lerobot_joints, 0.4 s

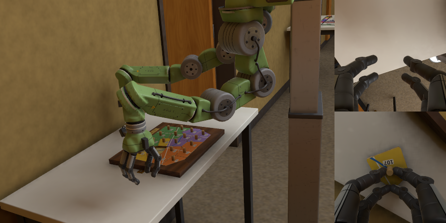R joints -12 49 8 37 142 115 35, 662 -72 25, 0 0 -100, -49 87 0, 7, tips 18 -12 147, 18 11 147, -18 6 146, -18 -6 146. L joints 49 -20 82 52 118 151 126, 349 502 105, 1 0 -100, -53 -85 0, 46, tips 18 31 147, 18 -31 146, -18 -31 146, -18 30 146. Torso joints 703. Base. Camera -129 1424 657, 35 -88 -32, -93 -34 -10
{"right_j1.pos": -12.2, "right_j2.pos": 48.6, "right_j3.pos": 7.9, "right_j4.pos": 37.0, "right_j5.pos": 142.1, "right_j6.pos": 114.6, "right_j7.pos": 34.9, "right_grip.pos": 6, "right_thumb_x.pos": 18.5, "right_thumb_y.pos": -12.1, "right_thumb_z.pos": 146.9, "right_index_x.pos": 18.4, "right_index_y.pos": 11.3, "right_index_z.pos": 147.2, "right_middle_x.pos": -18.4, "right_middle_y.pos": 5.6, "right_middle_z.pos": 145.9, "right_ring_x.pos": -18.4, "right_ring_y.pos": -6.2, "right_ring_z.pos": 145.8, "left_j1.pos": 49.0, "left_j2.pos": -19.5, "left_j3.pos": 81.8, "left_j4.pos": 52.1, "left_j5.pos": 117.6, "left_j6.pos": 151.2, "left_j7.pos": 126.3, "left_grip.pos": 36, "left_thumb_x.pos": 18.2, "left_thumb_y.pos": 30.9, "left_thumb_z.pos": 146.7, "left_index_x.pos": 18.4, "left_index_y.pos": -31.0, "left_index_z.pos": 146.4, "left_middle_x.pos": -18.4, "left_middle_y.pos": -30.5, "left_middle_z.pos": 146.3, "left_ring_x.pos": -18.4, "left_ring_y.pos": 30.2, "left_ring_z.pos": 146.4, "t1.pos": 702.8, "forward.pos": 0.0, "left.pos": 0.0, "turn_left.pos": 0.0}

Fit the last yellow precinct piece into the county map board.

{"right_j1.pos": -12.4, "right_j2.pos": 46.5, "right_j3.pos": 13.0, "right_j4.pos": 39.1, "right_j5.pos": 137.8, "right_j6.pos": 122.3, "right_j7.pos": 31.3, "right_grip.pos": 0, "right_thumb_x.pos": 18.5, "right_thumb_y.pos": -4.0, "right_thumb_z.pos": 143.8, "right_index_x.pos": 18.4, "right_index_y.pos": -0.7, "right_index_z.pos": 143.0, "right_middle_x.pos": -18.4, "right_middle_y.pos": -2.5, "right_middle_z.pos": 142.3, "right_ring_x.pos": -18.4, "right_ring_y.pos": 2.1, "right_ring_z.pos": 142.3, "left_j1.pos": 49.0, "left_j2.pos": -19.5, "left_j3.pos": 81.9, "left_j4.pos": 52.1, "left_j5.pos": 117.6, "left_j6.pos": 151.2, "left_j7.pos": 126.3, "left_grip.pos": 36, "left_thumb_x.pos": 18.1, "left_thumb_y.pos": 31.0, "left_thumb_z.pos": 146.0, "left_index_x.pos": 18.4, "left_index_y.pos": -31.2, "left_index_z.pos": 146.8, "left_middle_x.pos": -18.4, "left_middle_y.pos": -30.6, "left_middle_z.pos": 146.2, "left_ring_x.pos": -18.4, "left_ring_y.pos": 29.9, "left_ring_z.pos": 146.3, "t1.pos": 702.8, "forward.pos": 0.1, "left.pos": -0.1, "turn_left.pos": 0.0}
